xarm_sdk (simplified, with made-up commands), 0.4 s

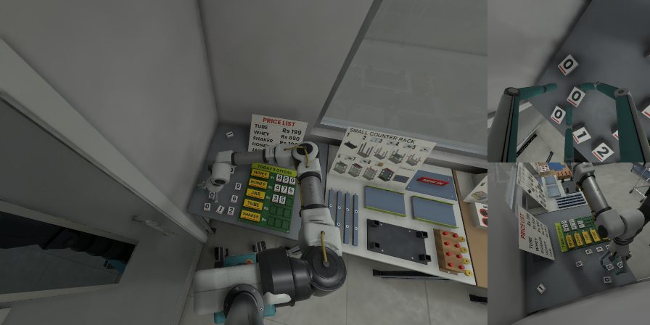R 448 133 41, 8 31 -95, -23 -92 -32, 56, tips 0 -34 199, 30 17 199, -29 18 199. Base. Camera 44 -12 1153, 45 -5 -89, -12 -99 0
arm.set_servo_cartesian([447.7, 132.9, 40.5, -161.2, 0.1, -14.0])
arm.set_gripper_position(273)
arm.move_thumb(0.0, -34.4, 199.3)
arm.move_index(30.1, 17.5, 199.2)
arm.move_middle(-29.3, 17.6, 199.1)
base.move(0.0, 0.0, 0.0)

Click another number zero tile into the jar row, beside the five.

arm.set_servo_cartesian([446.0, 132.6, 37.0, -161.0, 0.1, -13.5])
arm.set_gripper_position(276)
arm.move_index(30.5, 17.6, 200.0)
arm.move_middle(-29.6, 17.7, 199.1)
base.move(0.0, 0.1, 0.0)
